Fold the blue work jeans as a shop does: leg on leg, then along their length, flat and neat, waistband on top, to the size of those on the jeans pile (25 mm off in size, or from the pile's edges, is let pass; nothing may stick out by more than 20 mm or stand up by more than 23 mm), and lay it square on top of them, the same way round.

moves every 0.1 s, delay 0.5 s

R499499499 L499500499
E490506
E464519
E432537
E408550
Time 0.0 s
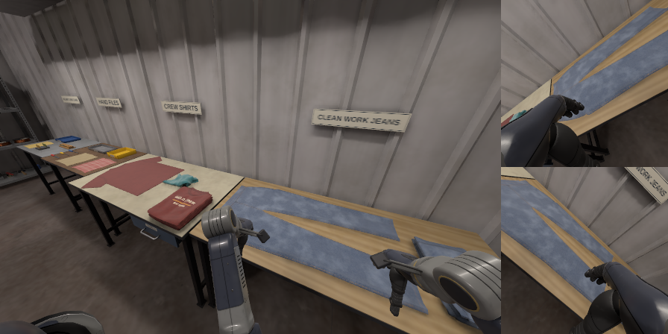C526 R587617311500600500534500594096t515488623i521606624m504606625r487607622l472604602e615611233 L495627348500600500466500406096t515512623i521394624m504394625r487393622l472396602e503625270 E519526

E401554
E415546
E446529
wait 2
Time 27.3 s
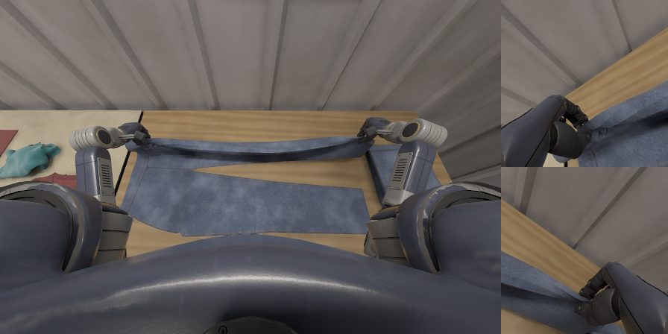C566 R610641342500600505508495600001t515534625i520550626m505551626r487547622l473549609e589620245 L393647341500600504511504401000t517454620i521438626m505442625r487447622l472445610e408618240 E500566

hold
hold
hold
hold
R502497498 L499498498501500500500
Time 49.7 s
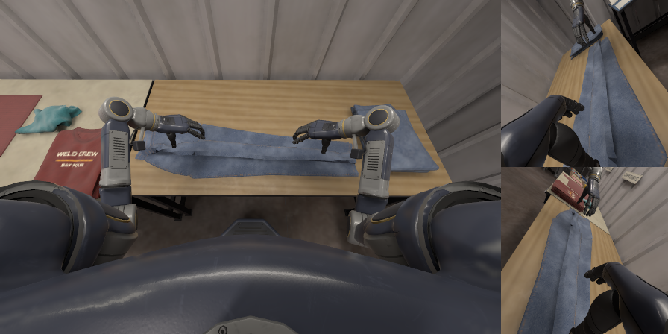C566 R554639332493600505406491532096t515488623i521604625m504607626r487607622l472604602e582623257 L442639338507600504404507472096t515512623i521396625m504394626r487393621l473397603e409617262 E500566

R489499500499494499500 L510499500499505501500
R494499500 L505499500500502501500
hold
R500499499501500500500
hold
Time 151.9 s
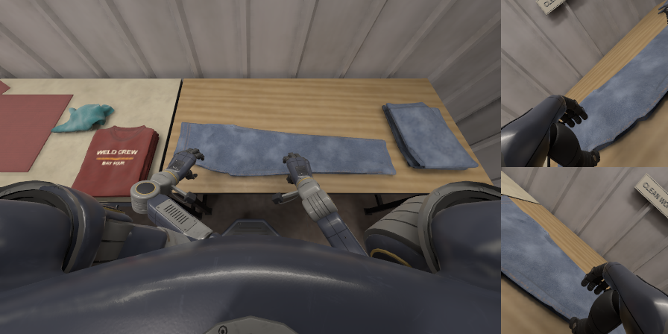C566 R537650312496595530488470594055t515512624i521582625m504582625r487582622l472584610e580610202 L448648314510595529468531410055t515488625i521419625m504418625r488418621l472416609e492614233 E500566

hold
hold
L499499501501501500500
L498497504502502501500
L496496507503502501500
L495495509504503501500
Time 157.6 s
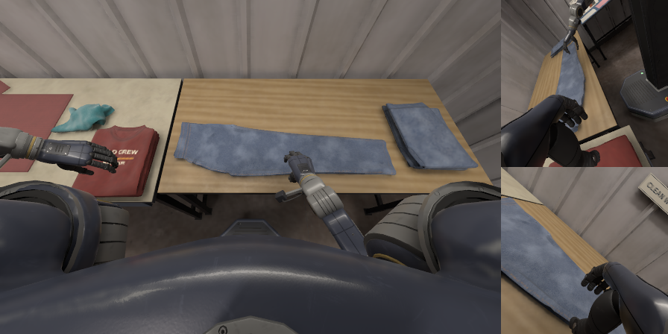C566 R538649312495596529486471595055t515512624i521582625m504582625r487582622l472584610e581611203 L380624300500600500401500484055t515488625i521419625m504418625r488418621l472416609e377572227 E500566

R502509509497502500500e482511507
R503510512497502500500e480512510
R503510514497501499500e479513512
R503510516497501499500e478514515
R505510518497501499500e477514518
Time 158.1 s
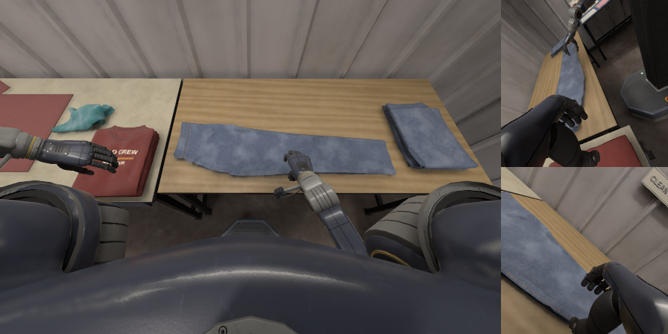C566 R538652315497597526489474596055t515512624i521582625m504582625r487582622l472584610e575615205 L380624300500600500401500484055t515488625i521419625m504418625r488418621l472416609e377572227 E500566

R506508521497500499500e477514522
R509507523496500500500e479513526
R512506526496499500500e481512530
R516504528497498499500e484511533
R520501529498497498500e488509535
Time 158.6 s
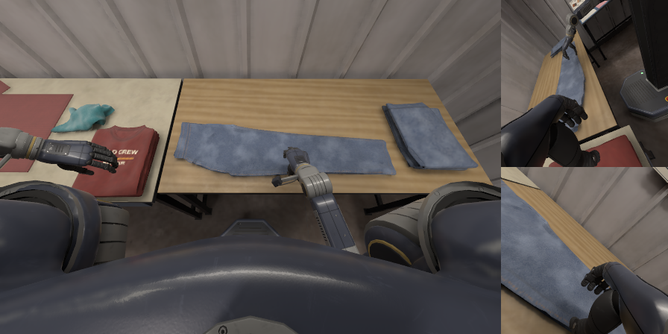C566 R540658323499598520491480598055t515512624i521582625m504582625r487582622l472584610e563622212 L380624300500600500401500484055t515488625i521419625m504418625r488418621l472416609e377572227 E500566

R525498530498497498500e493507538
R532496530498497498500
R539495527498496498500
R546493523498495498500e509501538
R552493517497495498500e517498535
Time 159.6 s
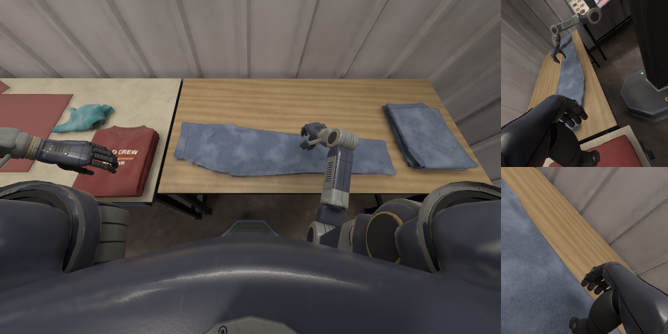C566 R570659352504600508479493597055t515512624i521582625m504582625r487582622l472584610e556629251 L381624299500600500401500484055t515488625i521419625m504418625r488418621l472416609e377572227 E500566

R552474488503486499500e542485508
R540464494506480495500e548481503
R524460500507476491500e547478499
R508465503507474490500e541478496
R497473502505474491500e536478494
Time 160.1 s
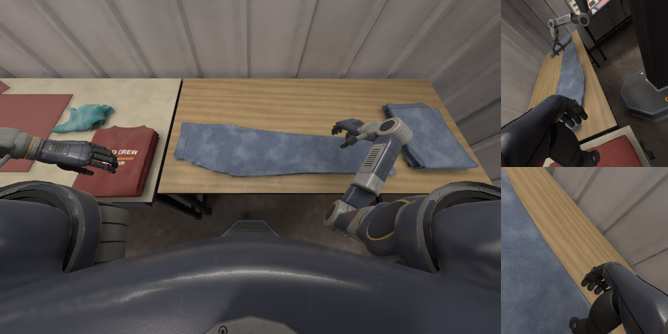C566 R603653348502600505468496595055t515512624i521582625m504582625r487582622l472584610e573625262 L380624299500600500401500484055t515488625i521419625m504418625r488418621l472416609e377572227 E500566

R493480499503476492500e533477492
R493486495502478493500e530477490
R494491489500479494500e528476489
R496496484498480495500e526475488
R498500480497482497500e524475487
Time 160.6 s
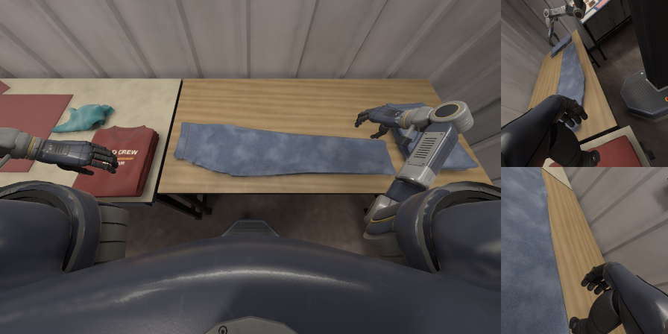C566 R614634348512598519429495570055t515512624i521582625m504582625r487582622l472584610e597613261 L380624299500600500401500484055t515488625i521419625m504418625r488418621l472416609e377572227 E500566

R500503477496483498500e521475486
R501506474495485499500e519475485
R503507472494487500500e517475485
R504507471494489501500e515475485
R505507470494491501500e512477485
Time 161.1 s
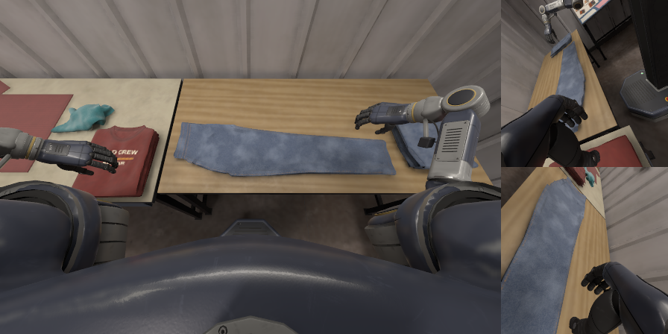C566 R612630342514596523407505536055t515512624i521582625m504582625r487582622l472584610e612600254 L380624299500600500401500484055t515488625i521419625m504418625r488418621l472416609e377572227 E500566

R506508469494493502500e510479486
R505507469494494503500e509479487
R505506470494495503500e507481488
R506505472494496502500e506481490
R505504474495497503500e504485490
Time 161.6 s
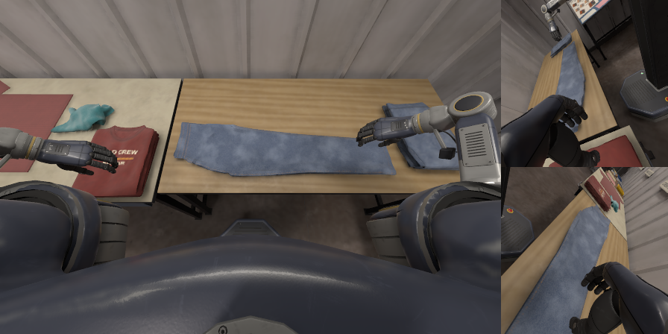C566 R613634327510598516401508512055t515512624i521582625m504582625r487582622l472584610e621586245 L380624299500600500401500484055t515488625i521419625m504418625r488418621l472416609e377572227 E500566

R504503477496498503500e503487491
R504503480496499502500e503487493
R503502483497499502500e502489494
R503501486498499502500e501492494
R502501489e501495496
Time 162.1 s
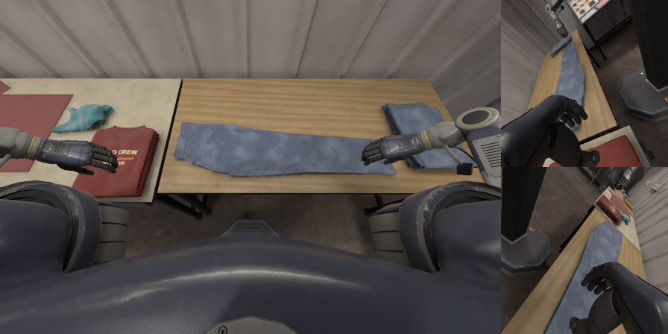C566 R616638309503600505400503502055t515512624i521582625m504582625r487582622l472584610e624576238 L380624300500600500401500484055t515488625i521419625m504418625r488418621l472416609e377572227 E500566

R501500493499500501500e501496499
R500500496 L500499499
hold
hold
R500499499
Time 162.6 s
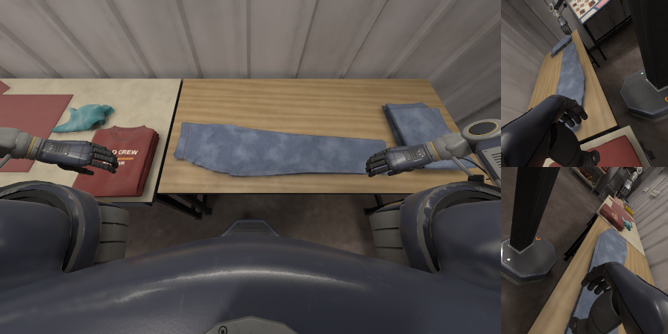C566 R617639302500600501400500501055t515512624i521582625m504582625r487582622l472584610e625571234 L380624300500600500401500484055t515488625i521419625m504418625r488418621l472416609e377572227 E500566

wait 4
R501499499
hold
hold
hold
B502498500
B510491500
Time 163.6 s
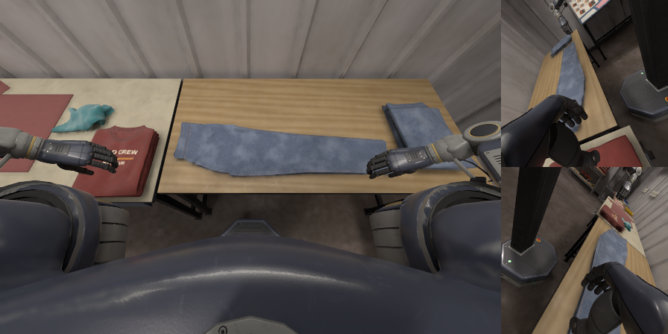C566 R617639301500600500400500501055t515512624i521582625m504582625r487582622l472584610e625570234 L380624300500600500401500484055t515488625i521419625m504418625r488418621l472416609e377572227 E500566

B520481500
R503503502 L504499503499500500500 B529473501
B536466501
B541461501
B543460501
B542461501
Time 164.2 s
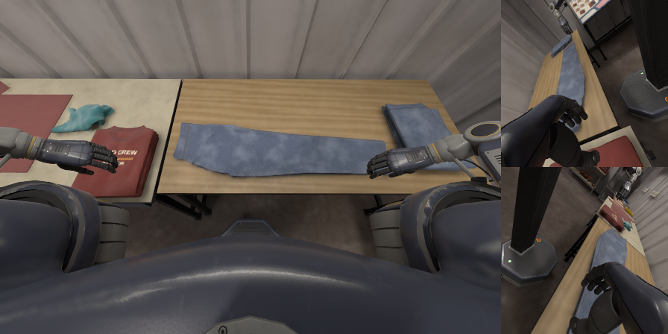C565 R618638302500600501400500501055t515512624i521582625m504582625r487582622l472584610e629570237 L381624300500600501401501484055t515488625i521419625m504418625r488418621l472416609e380572231 E500566

B539465501
B532470501
L497500497 B524478500
B514487500
hold
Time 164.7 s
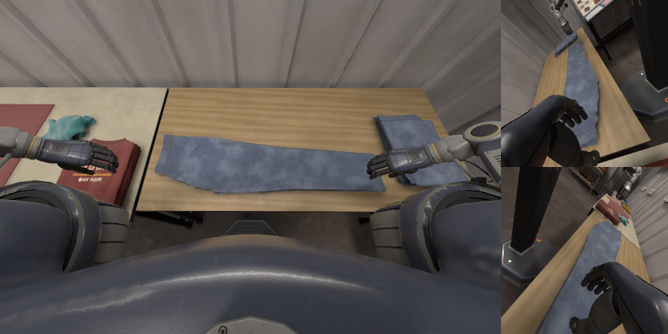C566 R617639301500600500400500501055t515512624i521582625m504582625r487582622l472584610e627570236 L380623299500600500401500484055t515488625i521419625m504418625r488418621l472416609e378572229 E500566

hold
hold
hold
hold
hold
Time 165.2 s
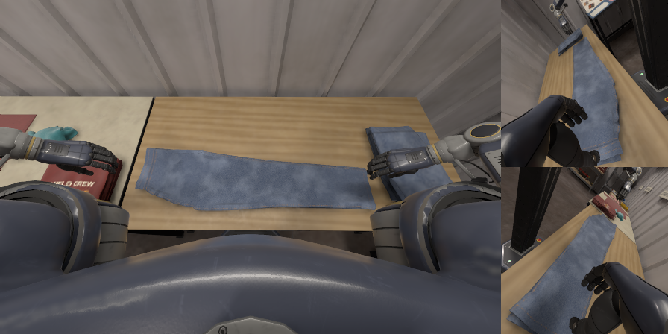C566 R617639300499600500400499501055t515512624i521582625m504582625r487582622l472584610e624570231 L380623299500600500401500484055t515488625i521419625m504418625r488418621l472416609e375572225 E500566

hold
hold
hold
hold
R501505499
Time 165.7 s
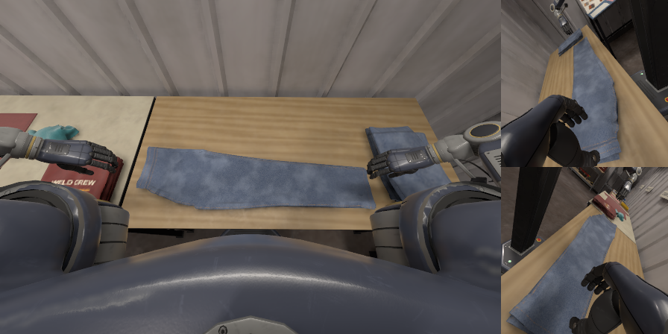C566 R618639301500600500400500501055t515512624i521582625m504582625r487582622l472584610e625570234 L380624300500600500401500484055t515488625i521419625m504418625r488418621l472416609e377572228 E500566

R502512500
R503519499
R504524498
R504528498e498512508
R504530498500500501500e497512509
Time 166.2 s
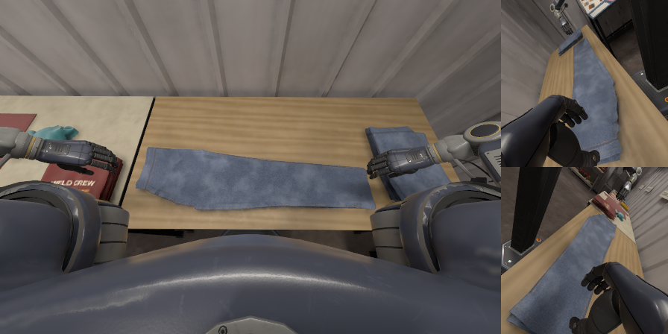C566 R618639301500600500400500501055t515512624i521582625m504582625r487582622l472584610e625571234 L380624300500600500401500484055t515488625i521419625m504418625r488418621l472416609e377572228 E500566

R504531499e496515510
R503532499e495516509
R502529499e496514510
R501525499
R500519498
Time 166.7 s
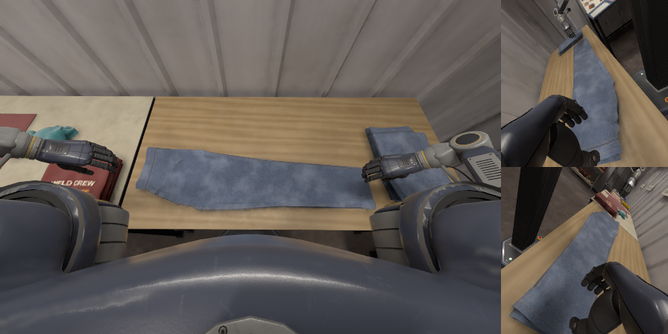C566 R619652301499600500400499501055t515512624i521582625m504582625r487582622l472584610e624578237 L380624300500600500401500484055t515488625i521419625m504418625r488418621l472416609e376572228 E500566

R500514499
R500507499
hold
hold
hold
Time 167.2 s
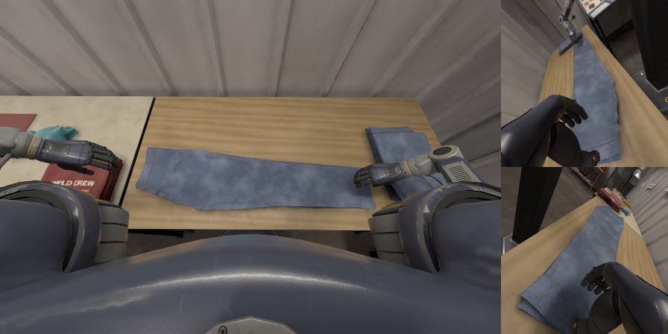C566 R620668300498600500400498501055t515512624i521582625m504582625r487582622l472584610e621585242 L380624300500600500401500484055t515488625i521419625m504418625r488418621l472416609e376572227 E500566

R501500499
R501502500
R500503500
R500502499
R500502499
R500503499
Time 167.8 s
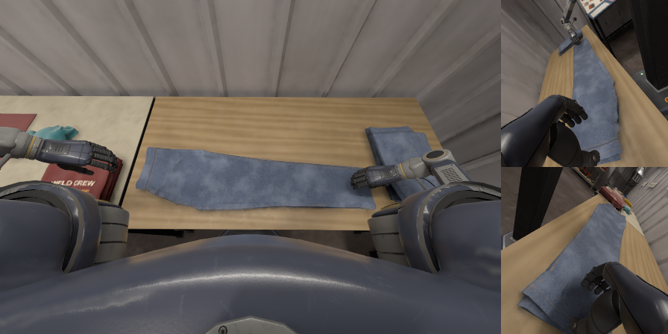C566 R621671300499600500400499501055t515512624i521582625m504582625r487582622l472584610e621586243 L380624300500600500401500484055t515488625i521419625m504418625r488418621l472416609e376572228 E500566

R500503500
R500503500
R500503499
R500502499
R500502499
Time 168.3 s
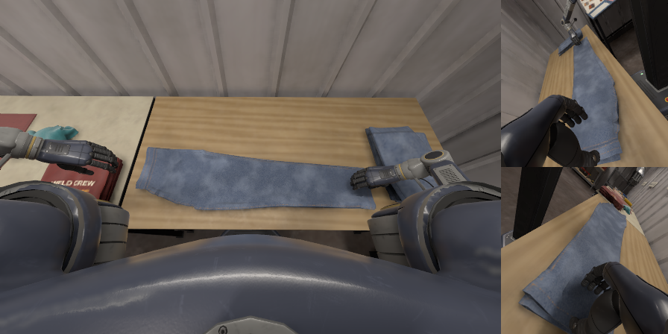C566 R621673301499600500400499501055t515512624i521582625m504582625r487582622l472584610e620587243 L380624300500600500401500484055t515488625i521419625m504418625r488418621l472416609e376572228 E500566

R500503499
R500503499
R500503499
R500504499
R501505499
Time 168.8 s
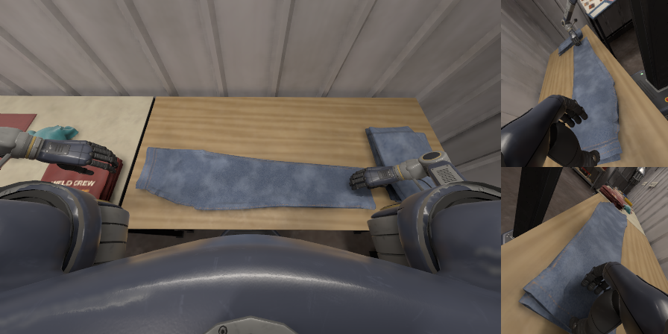C566 R621674301499600500400499501055t515512624i521582625m504582625r487582622l472584610e620588244 L380624300500600500401500484055t515488625i521419625m504418625r488418621l472416609e376572227 E500566

R501500499t500500501
R500499499
hold
hold
hold
